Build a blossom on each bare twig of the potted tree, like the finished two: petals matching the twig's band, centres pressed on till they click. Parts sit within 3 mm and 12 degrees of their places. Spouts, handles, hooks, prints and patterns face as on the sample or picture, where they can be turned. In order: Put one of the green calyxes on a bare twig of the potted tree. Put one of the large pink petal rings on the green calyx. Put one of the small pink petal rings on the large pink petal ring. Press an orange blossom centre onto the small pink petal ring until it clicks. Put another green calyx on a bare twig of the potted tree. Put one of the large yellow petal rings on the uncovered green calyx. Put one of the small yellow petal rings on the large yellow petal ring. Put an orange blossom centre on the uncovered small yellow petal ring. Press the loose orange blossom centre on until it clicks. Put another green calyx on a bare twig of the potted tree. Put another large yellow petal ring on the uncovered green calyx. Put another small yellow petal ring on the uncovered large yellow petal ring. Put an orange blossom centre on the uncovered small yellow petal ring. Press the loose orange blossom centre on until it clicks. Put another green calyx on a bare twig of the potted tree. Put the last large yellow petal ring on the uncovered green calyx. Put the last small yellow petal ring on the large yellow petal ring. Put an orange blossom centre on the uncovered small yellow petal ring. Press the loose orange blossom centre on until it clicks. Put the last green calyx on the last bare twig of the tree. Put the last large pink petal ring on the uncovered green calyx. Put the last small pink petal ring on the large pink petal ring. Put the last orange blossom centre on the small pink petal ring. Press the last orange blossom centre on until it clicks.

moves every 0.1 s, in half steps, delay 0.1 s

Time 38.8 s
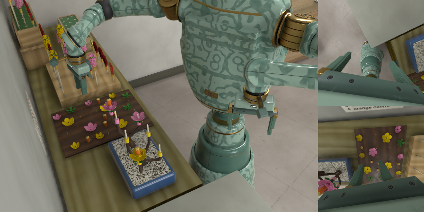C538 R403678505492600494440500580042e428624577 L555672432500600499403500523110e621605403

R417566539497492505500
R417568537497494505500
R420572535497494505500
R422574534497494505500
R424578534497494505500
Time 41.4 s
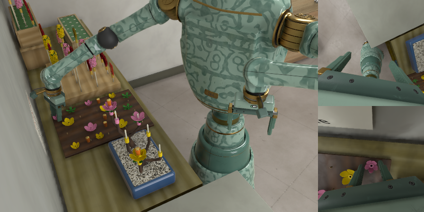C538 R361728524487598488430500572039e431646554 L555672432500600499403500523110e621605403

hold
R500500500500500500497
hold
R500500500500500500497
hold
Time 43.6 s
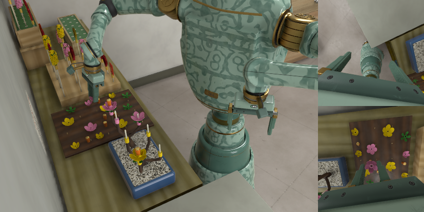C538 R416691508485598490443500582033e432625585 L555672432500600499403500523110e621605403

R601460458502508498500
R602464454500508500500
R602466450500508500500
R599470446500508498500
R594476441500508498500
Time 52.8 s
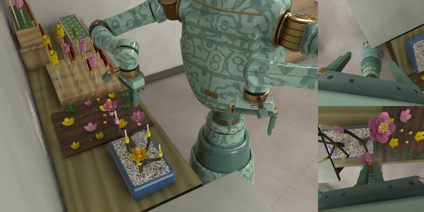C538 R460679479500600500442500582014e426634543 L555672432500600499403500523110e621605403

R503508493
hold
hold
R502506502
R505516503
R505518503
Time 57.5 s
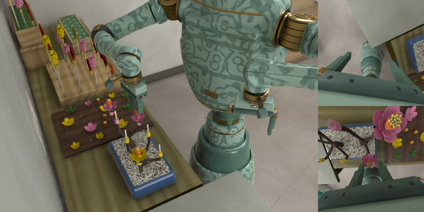C538 R461683480500600500441500581053e428638543 L555672432500600500403500523110e621605403

R472514606500484500500
R472524608500484500500
R472530606502486500500
R471532604502486500500
R471536604500484500500
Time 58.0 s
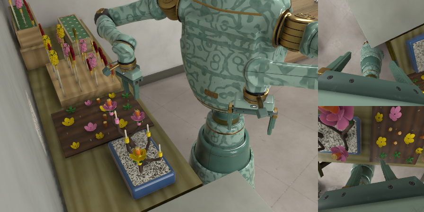C538 R454685505500600500431500572052e428632573 L555672432500600500403500523110e621605403

R473538601500484500500
R473542601500484500500
R475544599500484500500
R474548597500484500500
R474550595500486500500
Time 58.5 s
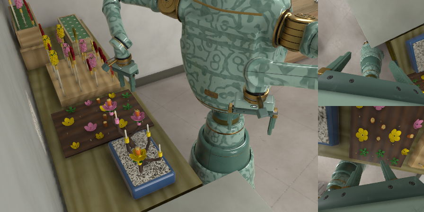C538 R447696531500600500421500562052e437611596 L555672432500600500403500523110e621605403

R476554591500486500500
R477560589500484500500
R480562580500486500500
R482562569500488500500
R486554551500490500500
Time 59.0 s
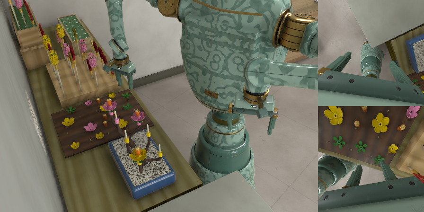C538 R440711555500600500414500550052e442601601 L555672432500600499403500523110e621605403

R491544534500492500500
R496524515
hold
hold
hold
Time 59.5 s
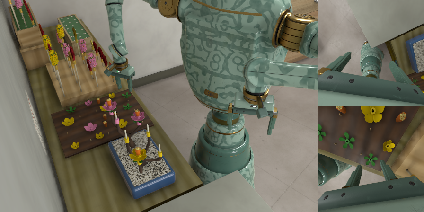C538 R438720563500600500411500545052e441604600 L555672432500600499403500523110e621605403

hold
hold
hold
R500498498
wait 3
R500524500500498500500
R498544498
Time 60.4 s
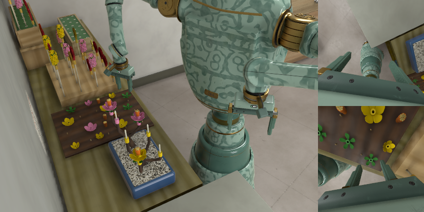C538 R438720562500600500411500546052e441604600 L555672432500600499403500523110e621605403

R498550500
R498540500
R500522500
hold
hold
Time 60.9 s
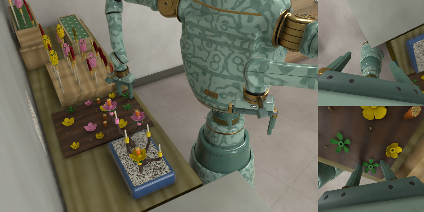C538 R437730562500600500411500545052e438613598 L555672432500600499403500523110e621605403

R500500502500500502497
hold
R502500500500500500497
R500498500500500500497
R500498500500500500497
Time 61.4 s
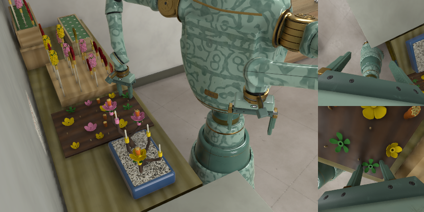C538 R438730562500600500411500545046e438613598 L555672432500600499403500523110e621605403

R500498500500500500497
R500500500500500500497
R500500500500500500497
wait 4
R502472498
R503444491
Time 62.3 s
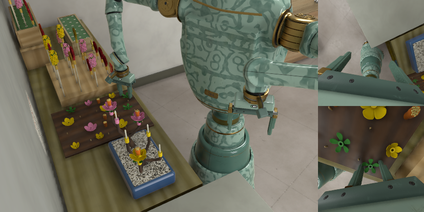C538 R438730562500600500411500545043e438613598 L555672432500600499403500523110e621605403

R511426464
R522424436
R528426417
R529430411
R530434408
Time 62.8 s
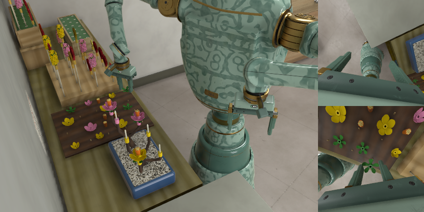C538 R442711548500600500411499545043e440605600 L555672432500600499403500523110e621605403

R530436408
R530438406
R532440404
R531440402
R531442400e467582416
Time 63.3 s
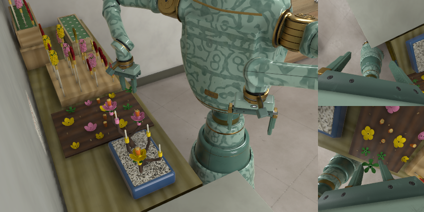C538 R450695525500600500411500545043e435617593 L555672432500600499403500523110e621605403

R531444400e466570396
R531446400
R533446400500500500500
R533448400
R533452400
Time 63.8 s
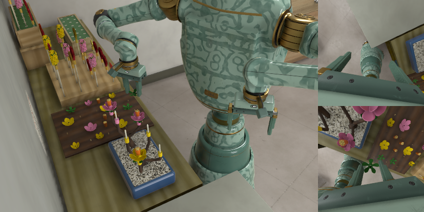C538 R458681499500600500411500545043e427633567 L555672432500600499403501523110e621605403

R533454400
R535456398
R534458396500500500500
R534464396e525482385
R534468396e534486392
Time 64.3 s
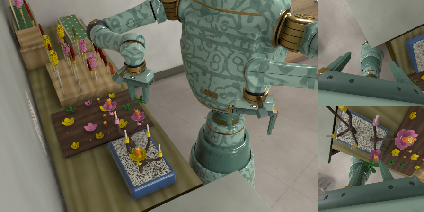C538 R466669472500600501411499546043e427630533 L555672432500600499403501523110e621605403

R536476393e541486397
R536486393e550494401
R536502391498502500500
R534518396
R527544415
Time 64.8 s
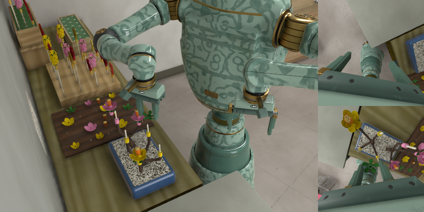C538 R476666444500600501411499546043e439627506 L555672432500600499403501523110e621605403

R519564438
R511568466e536560486
R504556485
R499534496
R498514500
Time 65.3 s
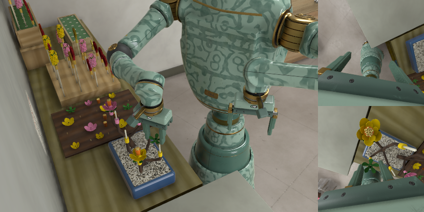C538 R480680433500600501411499546043e451637497 L555672432500600499403500523110e621605403

hold
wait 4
R500500502
hold
hold
R500498502
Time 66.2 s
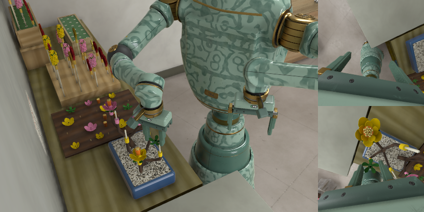C538 R479681433500600500411500546043e451638497 L555672432500600499403500523110e621605403

hold
R505502505
R512510512
R515516516
R510518513
R505516507
R503514504
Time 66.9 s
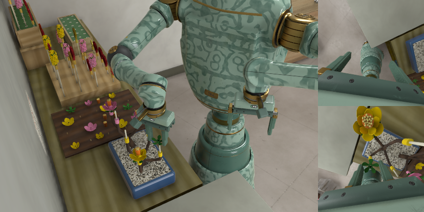C538 R482683435500600500411500546043e450640499 L555672432500600499403500523110e621605403

R500510502
R500510500
R500516500
R502524500
R500532502
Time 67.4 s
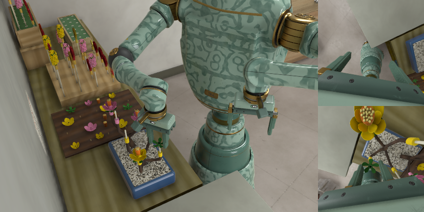C538 R482687435500600500411500546043e451642499 L555672432500600499403500523110e621605403

R500532502
R500528500
R500522500
R500514502498500500509e507516505
hold
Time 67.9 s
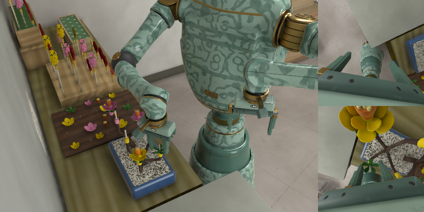C538 R482695435500600501411500546043e453647501 L555672432500600499403500523110e621605403

R500500502500500500500
hold
hold
hold
R500472500500500500508
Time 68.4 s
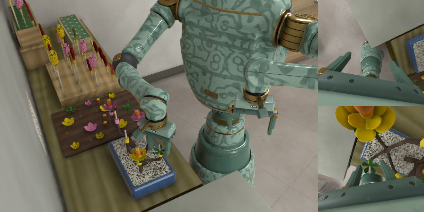C538 R482695436500600500411500546052e453648501 L555672432500600499403500523110e621605403

R498442500
R494412503500504500500
R488400512500506500500
R471396523500508500500e459428508
R455406535502508500500e453432523
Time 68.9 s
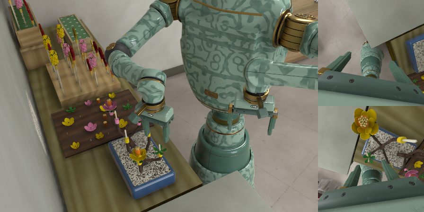C538 R480677437500600499413500549060e448637499 L555672432500600500403500523110e621605403

R439420548502508500500e448440540
R428434556502508500500e444448557
R420448561500508500500e446462569
R415460566500508500500e451472576
R411472568502508500500e456482584
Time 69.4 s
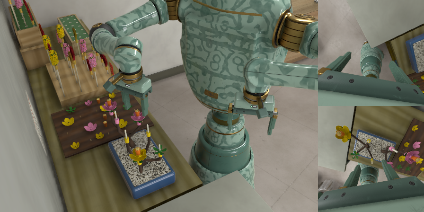C538 R463659450500600499416500555060e435623511 L555672432500600500403500523110e621605403

R409482569502508500500e462488585
R409494569502508500500e469498586
R408502571502508500500e475504587
R410508571500508500500e483508586
R410512571500508500500e488512583
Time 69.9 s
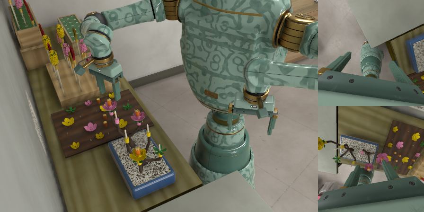C538 R440656468500600500420501561060e425621533 L555672432500600500403500523110e621605403

R413520568500508502500
R413528566502508502500
R415534564500508502500
R417540565500508500500
R419546563500508500500
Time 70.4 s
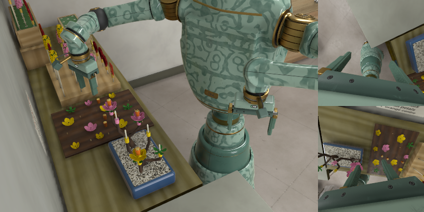C538 R417663485500600500425500566060e424625553 L555672432500600500403500523110e621605403

R420552561500508502500
R424558558500508502500e513528543
R428564558500508502500e511526533
R431572553500508500500
R435576551500508500500
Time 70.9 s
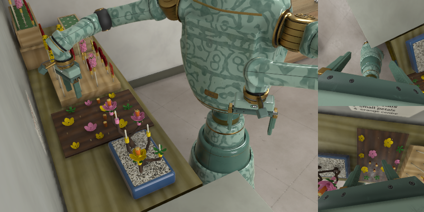C538 R397678500500600500430500571060e426631565 L555672432500600499403500523110e621605403

R440582546500508502500
R446588541500508502500
R451594536498508502500
R458596533498508502500
R465596526500508502500
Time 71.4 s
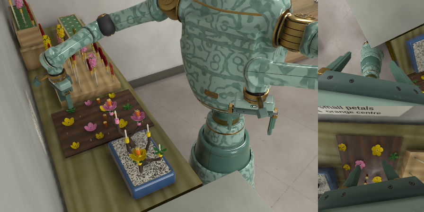C538 R382701512501600500435500576060e429638567 L555672432500600499403500523110e621605403

R472590518500506502500
R481574511500506502500
R491554505
R496528503
R500510500
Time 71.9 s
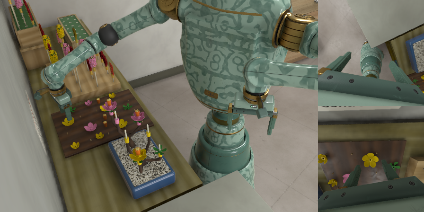C538 R377720516500600501438500579060e431646560 L555672432500600499403500523110e621605403

hold
hold
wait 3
R502498498
hold
hold
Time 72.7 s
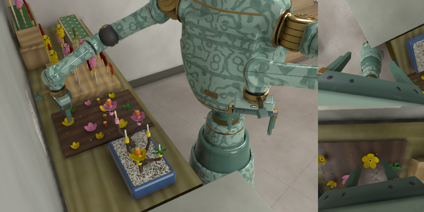C538 R377720516500600500438500579060e431647560 L555672432500600499403500523110e621605403

hold
R500518502
R500534502
R500540500
R500530500498502500500
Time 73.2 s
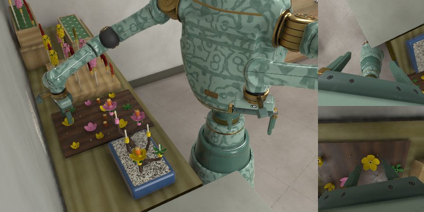C538 R377725516500600500438500579060e432648558 L555672432500600499403500523110e621605403

R500516500
R500504502500500500500
hold
R502500500500500500497
hold
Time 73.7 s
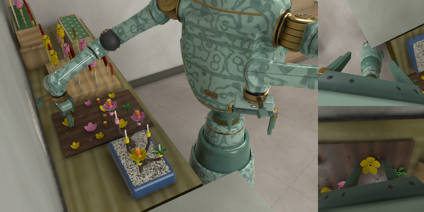C538 R377728516500600500439500579060e433650556 L555672432500600499403500523110e621605403

R500500500500500500497
R500498500
R500498500500500500497
hold
R500500500500500500497
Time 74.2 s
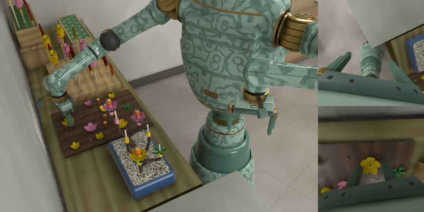C538 R377728516500600500439500579052e433650556 L555672432500600499403500523110e621605403

hold
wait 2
R500470502
R502440500
R506410497500502500500
R513394492500504500500
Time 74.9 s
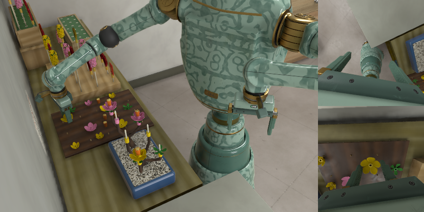C538 R377720515500600500439500579052e432648559 L555672432500600499403500523110e621605403

R520386485500504500500
R531390477500504498500
R540396470500504498500
R547400462500504498500
R556404455502504498500
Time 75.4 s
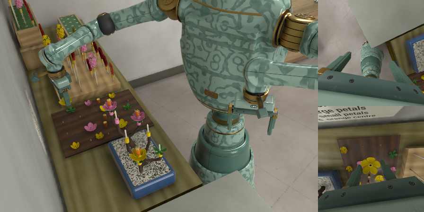C538 R384692510499600499442500581052e429637567 L555672432500600499403500523110e621605403

R561412452502504498500
R569420447
R572426442500504498500
R576432440500504498500
R579438437500504498500
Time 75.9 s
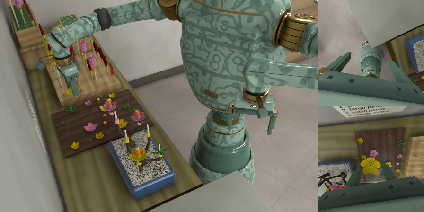C538 R401671496500600500445500583052e426630564 L555672432500600499403500523110e621605403

R583444435500504498500
R585450432500504500500
R586458430500504500500
R588464430
R590470429500504498500e502482423
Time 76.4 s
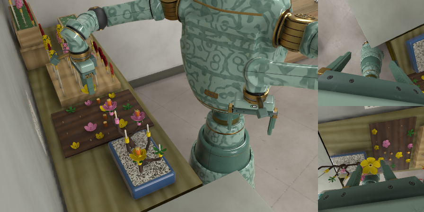C538 R422659479499600500448500585052e424623551 L555672432500600499403500523110e621605403

R590478429e508486420
R590486429500504498500e514488417
R590492429500504500500e519488414
R590502429500504500500e525496413
R590512429e531502414
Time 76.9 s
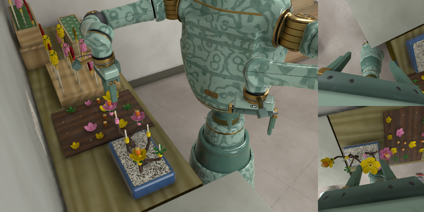C538 R446655461499600500451500587052e426619530 L555672432500600499403500523110e621605403

R590524429500504498500e538510415
R589532432e544520418
R581548437498504500500e548534428
R574560442498504500500e549544438
R563572452e547552452
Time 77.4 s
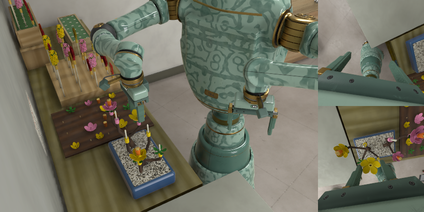C538 R468663443500600501454499589052e437622508 L555672432500600499403500523110e621605403

R549576462498502498500e543556465
R535568474498502500500e533550481
R522554484498502500500e525540490
R509530493
hold
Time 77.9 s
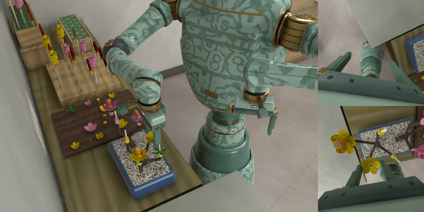C538 R478680435500600500455499590052e447634499 L555672432500600499403500523110e621605403

hold
hold
hold
R513504504
R523510507
R523512505
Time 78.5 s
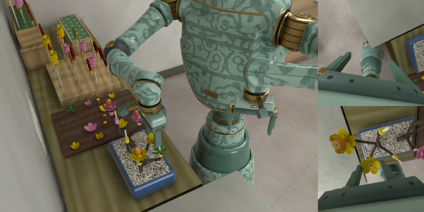C538 R479681435500600500455500590052e448635499 L555672432500600499403500523110e621605403

R514508502
R506508501
R502510502
R500510502
R500512502
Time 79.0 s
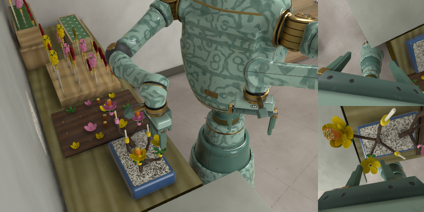C538 R482684436500600500455500589052e449637499 L555672432500600499403500523110e621605403

R500522500
R500532500
R500530500
R500524502500502500509
R500512502
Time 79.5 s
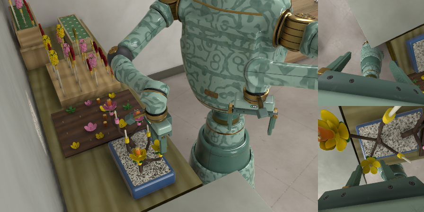C538 R482690435500600500455500590052e450641500 L555672432500600499403500523110e621605403

hold
hold
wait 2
R500472500
R498442500500498500500e489470494
R486414500
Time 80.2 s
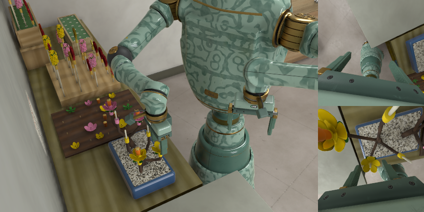C538 R482688435500600500456500590061e450641500 L555672432500600499403500523110e621605403

R472404502500498500481
R447406500
R425422501500498500500
R408444504e471468525
R396464506500498500500e474486528
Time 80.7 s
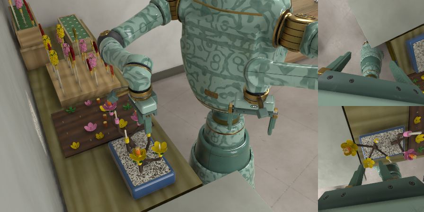C538 R470666436500600499454501589042e443626500 L555672432500600499403500523110e621605403

R390486509e476500530
R388500511500498500500e478504530
R389514515e484514527
R391522517e488520524
R394532520500498502500
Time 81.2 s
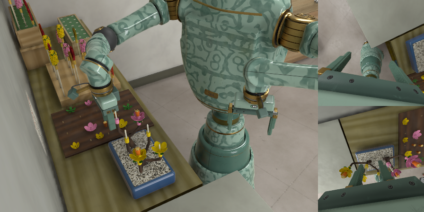C538 R441665439501600500453500588042e437625508 L555672432500600499403500523110e621605403

R396542524
R401548527498498502500
R406554531
R412560536500498502500
R417564539500498502500
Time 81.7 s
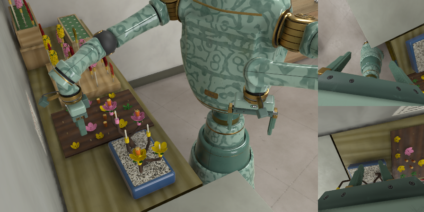C538 R415676446501600500452500587042e435632514 L555672432500600499403500523110e621605403

R426570544
R431576549498498502500
R442580556
R450584558
R461586563500498500500
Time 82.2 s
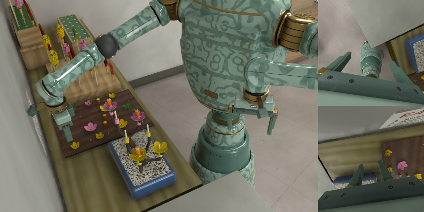C538 R397695458500600500450500587042e434638519 L555672432500600499403500523110e621605403

R472586567
R484580567498498502500
R493572562498498502500
R500558553
R504542538
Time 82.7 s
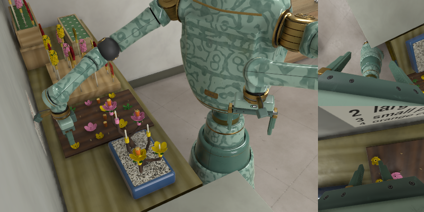C538 R392716474500600500448500586042e434647531 L555672432500600499403500523110e621605403

R503522520
R501506508
hold
hold
R502518500
R502536500
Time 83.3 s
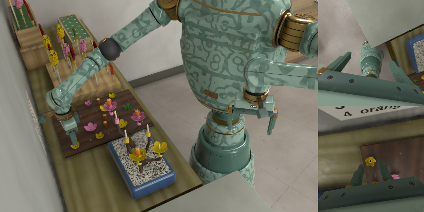C538 R392720478500600500448500586042e434650535 L555672432500600499403500523110e621605403

R502540500
R500530500
R500516500
hold
hold
